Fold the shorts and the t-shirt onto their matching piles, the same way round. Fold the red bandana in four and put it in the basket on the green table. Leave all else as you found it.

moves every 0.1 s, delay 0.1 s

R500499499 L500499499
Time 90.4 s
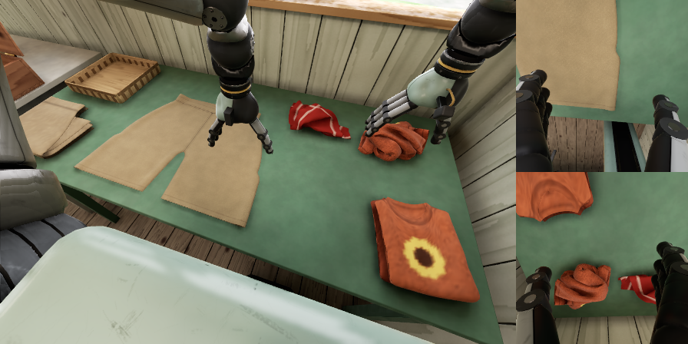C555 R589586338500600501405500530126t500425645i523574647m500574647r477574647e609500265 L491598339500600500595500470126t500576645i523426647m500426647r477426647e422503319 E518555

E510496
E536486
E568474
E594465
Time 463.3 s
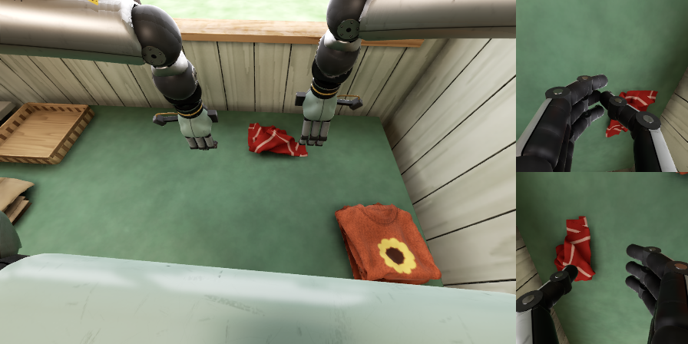C557 R539607352502599514492515401060t500460645i523538646m500538646r477538647e596516301 L464614346500598520497480598000t500506644i523497646m500492648r477497647e399520307 E505557

L501499499
hold
hold
hold
hold
Lm500504498
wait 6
Lt500499499
hold
hold
Lt500498499r500500499
hold
L502500500t500499500i500499500r500499500
L507500505t500508501i500490501m500494499r500490501
L512499511t500522501i500480501m500481499r500479501
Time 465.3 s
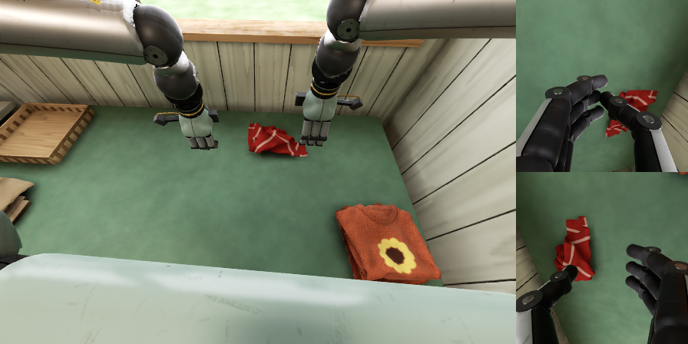C557 R539607352502599515492515401060t500460645i523538646m500538646r477538647e596516301 L465614347500598520497480598000t500506644i523497646m500492648r477497646e399520307 E505557

L518499517501501500500t500526501i500476501m500476500r500476501
L523501521t500524500i500482500m500479500r500482500
L525503523502501500500i500485499m500488499r500485499
L527503525502502500500r500491500
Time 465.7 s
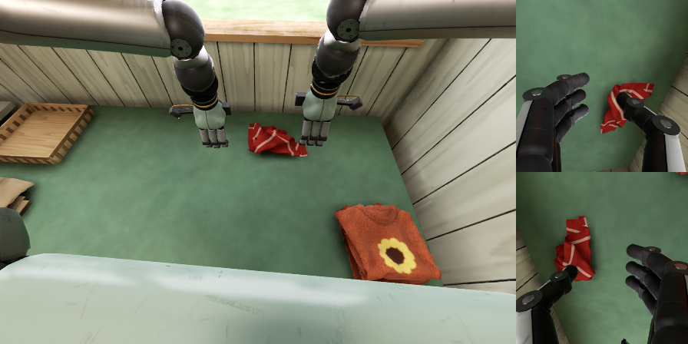C557 R539607352502599514492515401060t500460645i523538646m500538646r477538647e596516301 L473615355500598521498479598042t500530645i523474647m500470648r477474647e407520312 E505557

L527504525502502500500t500503500i500494500r500494500
L526505524502501500500
L525506524502501500500e531505511
L524507523502502500500e531505509
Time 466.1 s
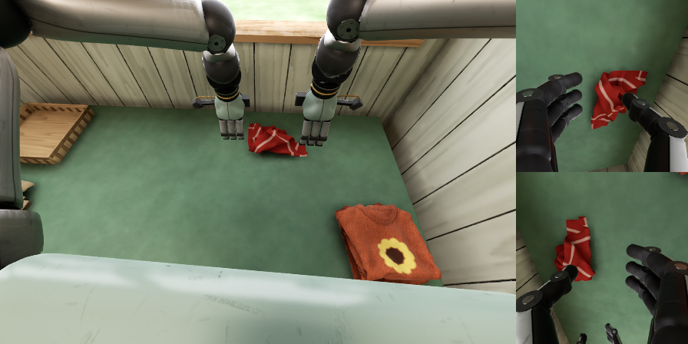C557 R539607352502599514492515401060t500460645i523538646m500538646r477538647e596516301 L484617366500597523500477597050t500535645i523467647m500467647r477467647e420522317 E505557

L523508522503502500500
L522510522
L522510522502501500500
L521510520502502500500
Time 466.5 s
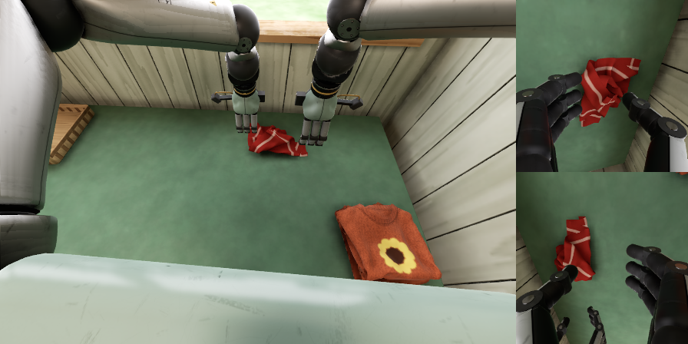C557 R539606352502599515492515401060t500460645i523538646m500538646r477538647e596515301 L494621377501597525502475597050t500535645i523467647m500467647r477467647e433525321 E505557

L521512519501502500500
L520515519499501499500
L519519519497500499500
L517523517497500500500
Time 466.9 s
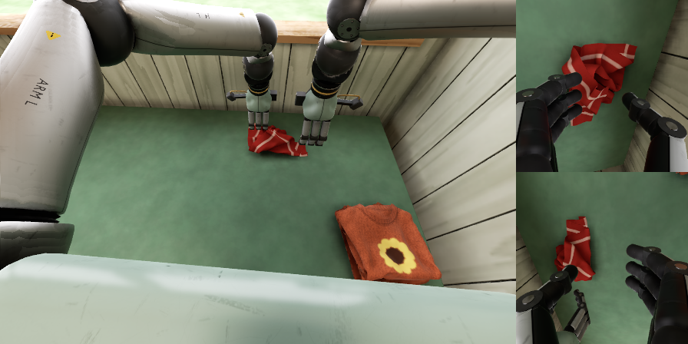C557 R539606352502599515492515401060t500460645i523538646m500538646r477538647e596515301 L503628386501597524504476597050t500535645i523467647m500467647r477467647e446531323 E505557

L515523514497500500500
L511520511498500500500
L507514508499500500500
L504508504
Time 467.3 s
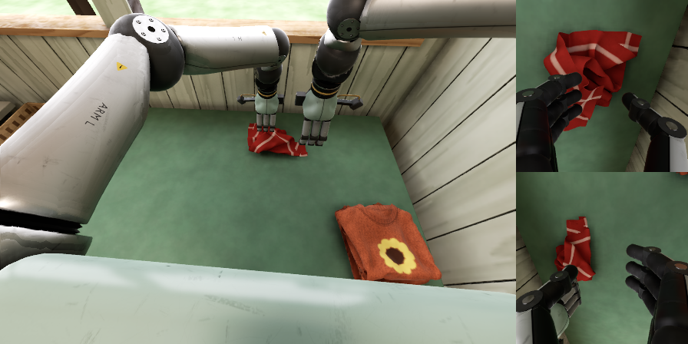C557 R538606352501599514492515401060t500460645i523538646m500538646r477538647e596515300 L509638392501598520504480598050t500535645i523467647m500467647r477467647e460541323 E505557

hold
hold
L499499499
hold
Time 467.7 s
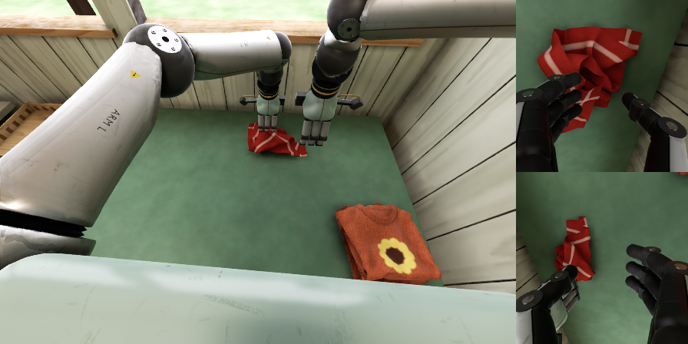C557 R538606352501599515492515401060t500460645i523538646m500538646r477538647e596515301 L510639393501598520504480598050t500535645i523467647m500467647r477467647e464544323 E505557

hold
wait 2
L498499497
L497499497
hold
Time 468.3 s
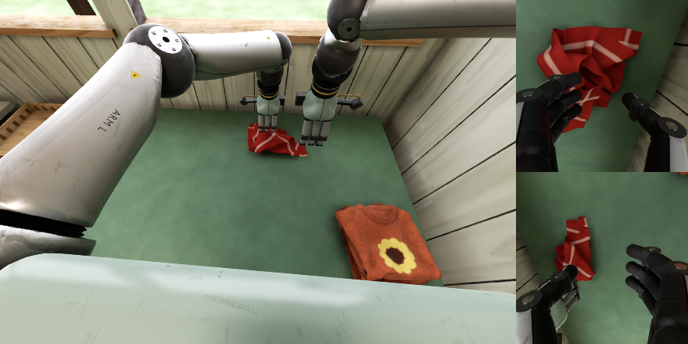C557 R539606352501599514492515401060t500460645i523538646m500538646r477538647e596515301 L510639393501598520504480598050t500535645i523467647m500467647r477467647e464544323 E505557

hold
hold
hold
L500499499e503512501
Le503519502
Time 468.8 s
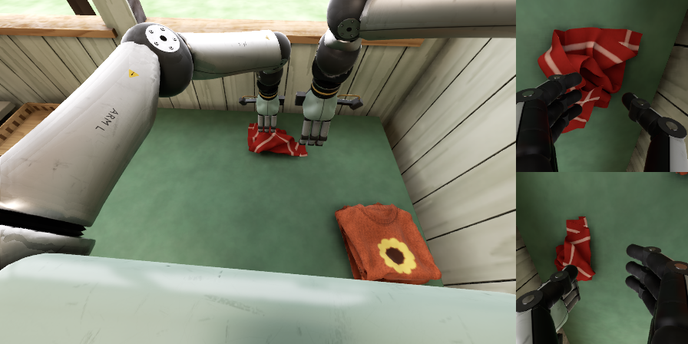C557 R538606352501599514492515401060t500460645i523538646m500538646r477538647e596515301 L510639393501598520504480598050t500535645i523467647m500467647r477467647e463544323 E505557

Le504520500
Le504518499
L499499498e504518498
Re499501501 Le505516499
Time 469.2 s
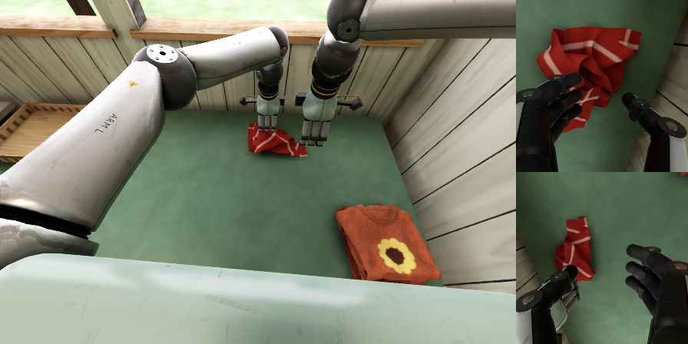C557 R539607352501599514492515401060t500460645i523538646m500538646r477538647e596516301 L510639393501598520504480598050t500535645i523467647m500467647r477467647e463551323 E505557

Le505514497
Le505512497
L499501498e505514497
Re498500502 Le504512498
